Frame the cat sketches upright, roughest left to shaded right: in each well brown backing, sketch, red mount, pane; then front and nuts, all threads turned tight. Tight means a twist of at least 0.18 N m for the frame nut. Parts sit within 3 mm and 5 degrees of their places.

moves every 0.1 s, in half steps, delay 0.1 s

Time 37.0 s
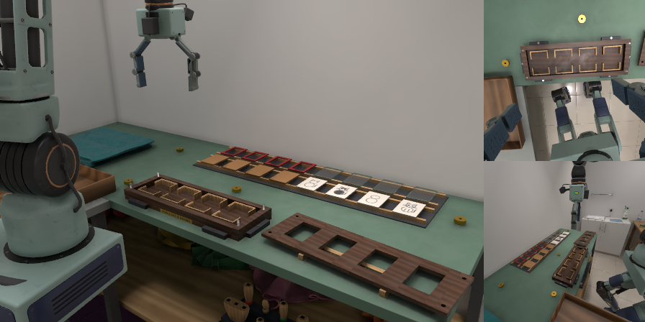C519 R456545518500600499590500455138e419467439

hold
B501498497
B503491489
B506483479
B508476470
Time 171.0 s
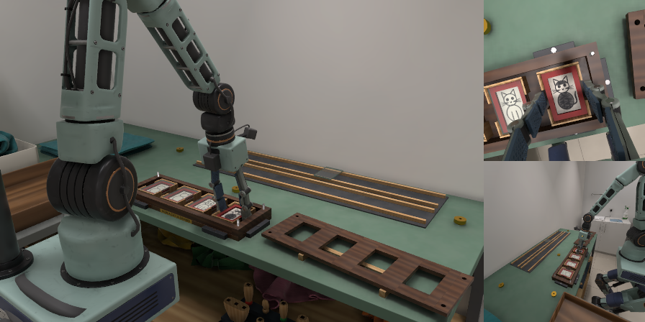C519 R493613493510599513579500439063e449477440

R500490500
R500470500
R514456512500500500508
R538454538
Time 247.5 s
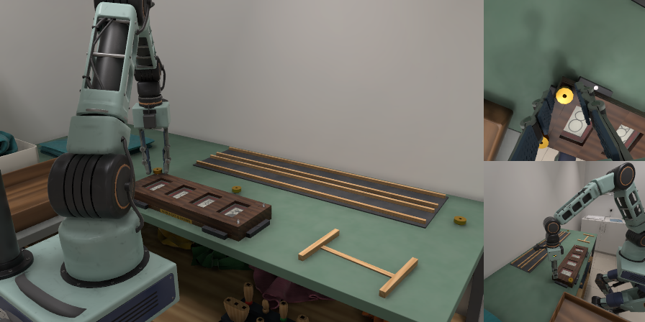C519 R438607553500600500600500504038e447493477

R502502501500396500500
R500500500501394498500
R500500500501394498500
R500500500500394500500
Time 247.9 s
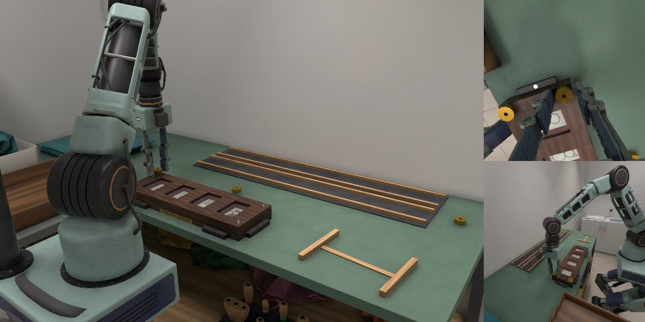C519 R438608553500600500566500575038e453495477

R500500500500396500500
R500500500501396498500
R501500498501394498500
R501502498500394500500
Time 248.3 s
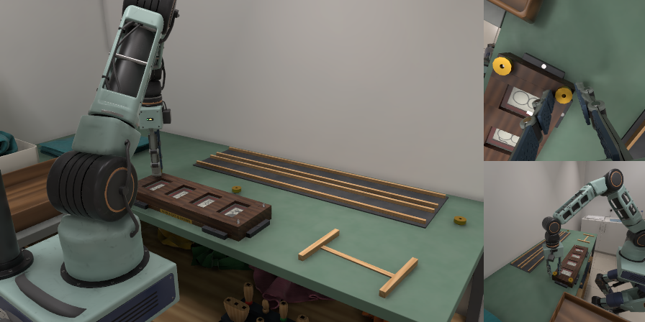C519 R438607553500600500492500600038e459497478

R500500500500394500500
R499500502501400498483
R500500500501420498500
R500500500500442500500
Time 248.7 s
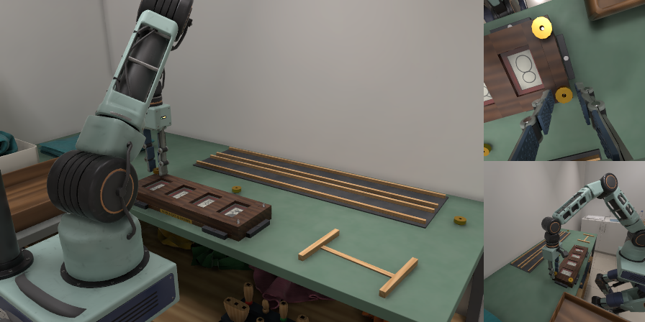C519 R438607553500600500423500563038e466500478

R500500500500470500500
hold
hold
R500500500500500500492
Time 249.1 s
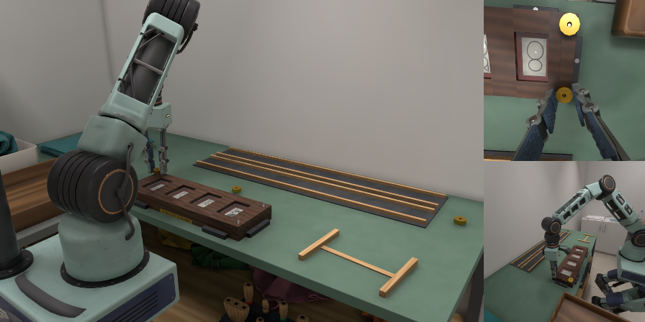C519 R438607553500600500405500531026e468501479

hold
hold
R500500500499546502500
R500500500499594502500
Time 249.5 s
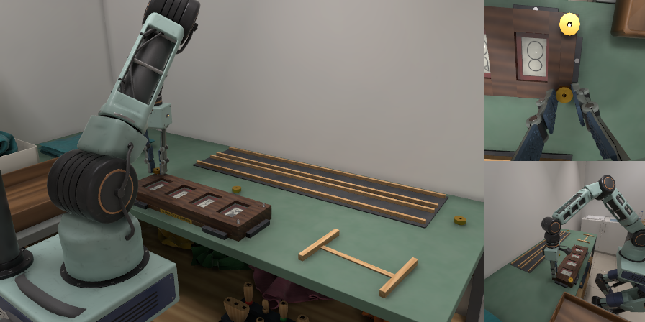C519 R438607553500600500405500531026e468501479

R500500500500610500500
R500500500500608500500
R500500500500608500500
R500500500499610502500
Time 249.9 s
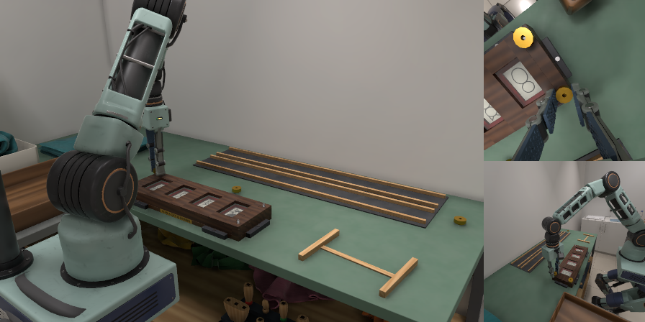C519 R438607553500600500453500588026e462498478

R499500502499608502500
R499500502500608500500
R497500501498608499500
R499500502500610500500
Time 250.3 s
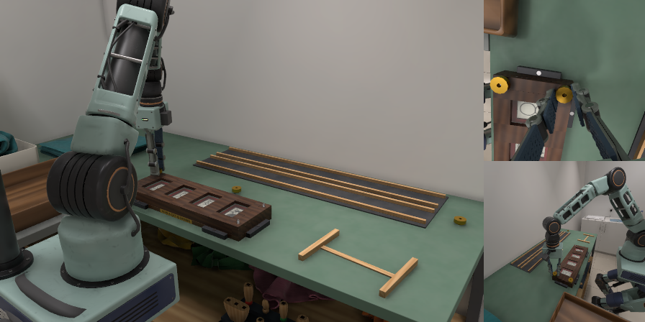C519 R438607553499600500533500594026e455495477

R499500502499610502500
R499500502499608502500
R499500502500608500500
R499500502500610500500
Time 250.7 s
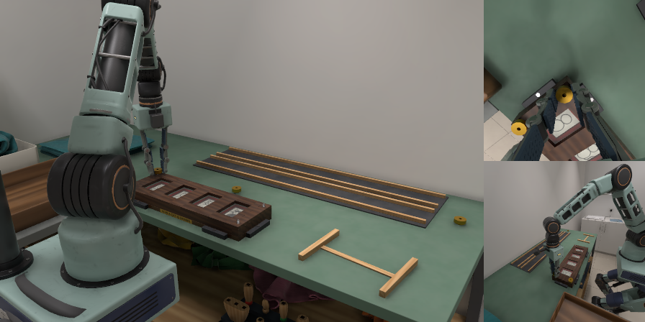C519 R438607552500600500592500538026e448494477

R499500502500610500500
R499500502500608500500
R499500502502610501500
R499502502502610501500
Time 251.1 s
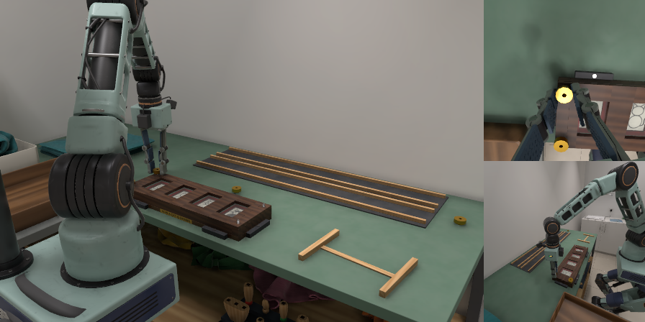C519 R438607553500600500591500458026e442493477

R499502502499608502500
R499502502499610502500
R499502502500610500500
R500502500500608500500
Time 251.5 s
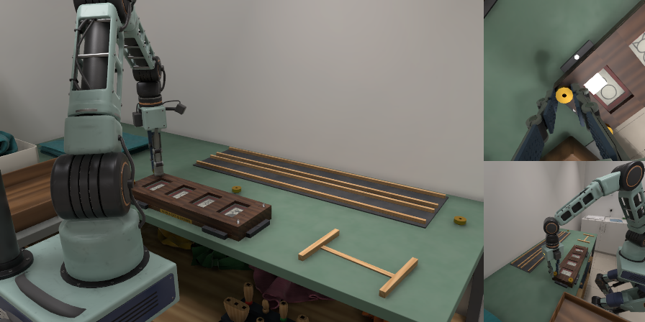C519 R438607553500600500529500404026e436493477

R500502500500608500500
R500502500500608500500
R500502500500610500500
R500502500500606500500
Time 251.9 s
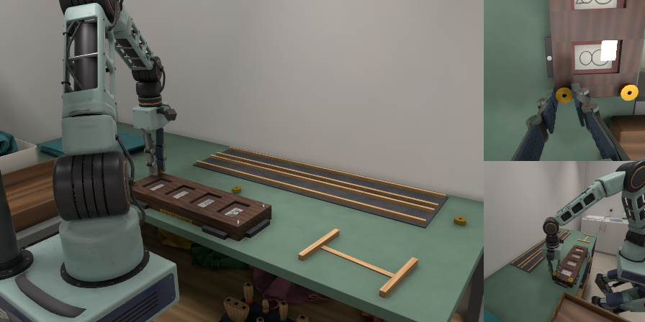C519 R438607553500600500449500414026e430494477

R498502499500586500500
R498502499500558500512
R498502499500510500500
R500500500500464500500
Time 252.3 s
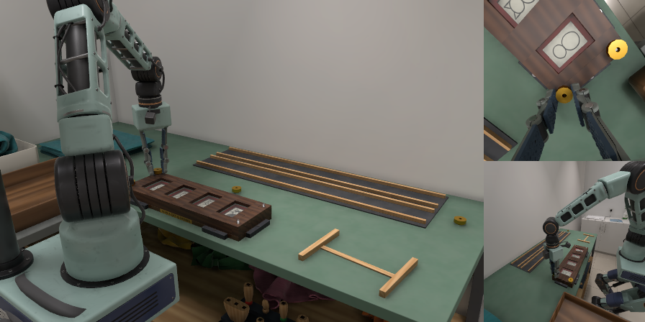C519 R438608553500600500408500462028e425495477

R502498501500426500500
R502500501500404500500
R500500500501396498500
R500500500501394498500
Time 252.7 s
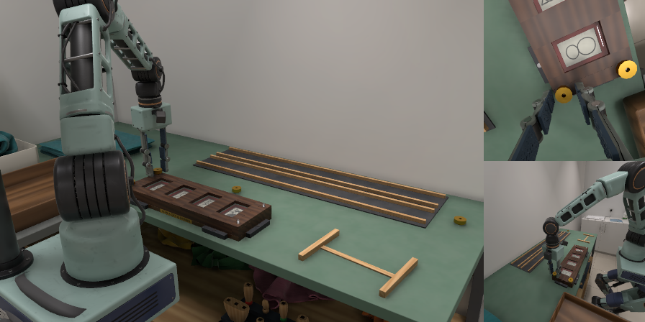C519 R438608553500600500435500424038e429494477

R500500500500394500500
R502500501500394500500
R500498500501394498500
R498500499501394498500
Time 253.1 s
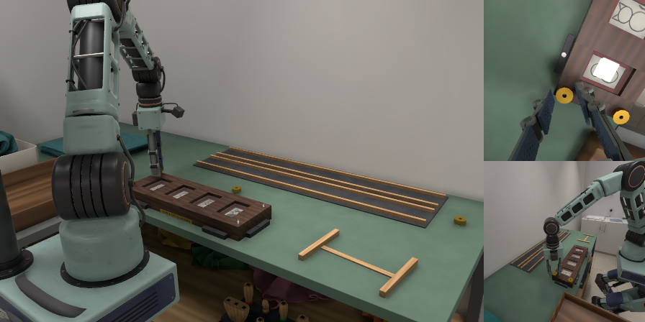C519 R438608553500600500510500401038e435493477

R500500500500396500500
R500500500500394500500
R500500500500394500500
R500500500501396498500
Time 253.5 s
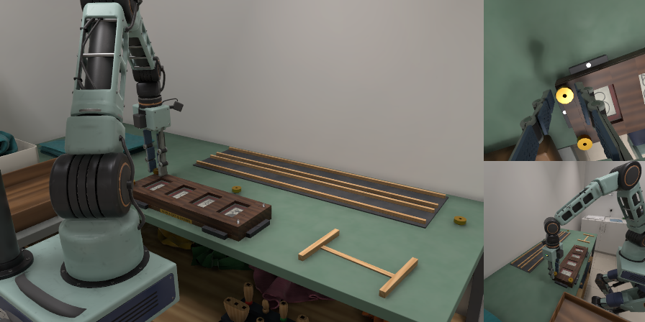C519 R438608553500600501579500439038e441493476

R502500501501396498500
R500500500498396499500
R500500500498394499500
R500500500500394500500
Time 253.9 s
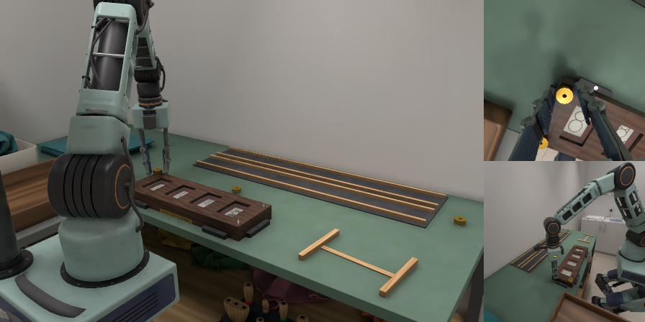C519 R438608553500600500599500514038e446494477

R500500500500396500500
R500500500501396498500
R500500500501394498500
R501500498500394500500
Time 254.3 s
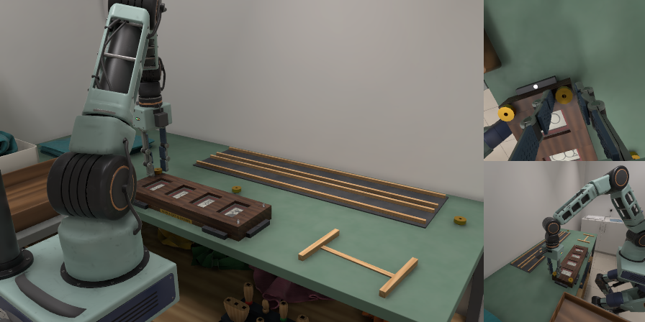C519 R438608553500600500558500581038e453495477

R500500500500394500500
R500500500500396500500
R500500500500394500500
R502502501500396500500
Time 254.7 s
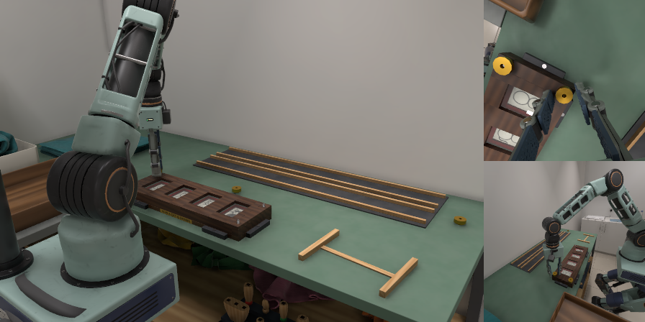C519 R438608553500600500482500598038e459497478

R500500500500396500500
R500500500500398500483
R500500500503418499500
R500500500502444501500
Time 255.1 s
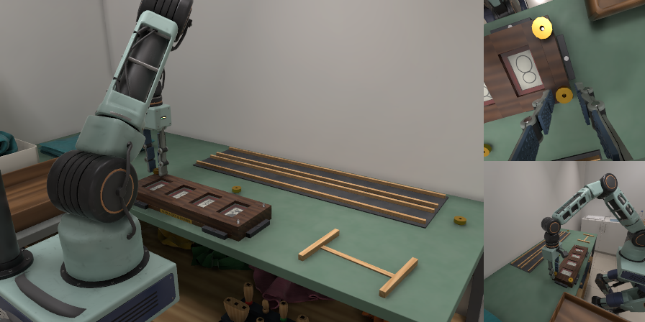C519 R438608553500600499417500556035e466500479

R498500499500470500500
hold
R501500498500498500493
R501500498500500500504
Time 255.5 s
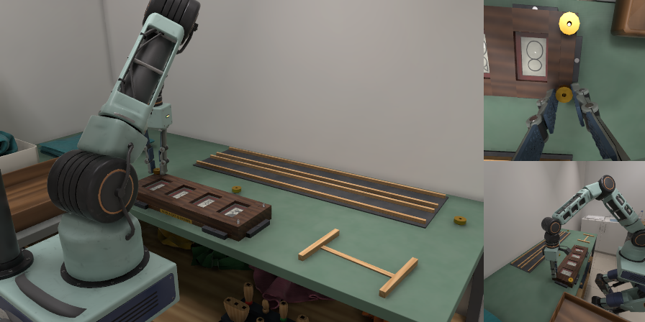C519 R438608553500600500405500532026e468501479

R501500498500508500500
R500500500498546499500
R500500500497588501500
R500500500500606500500
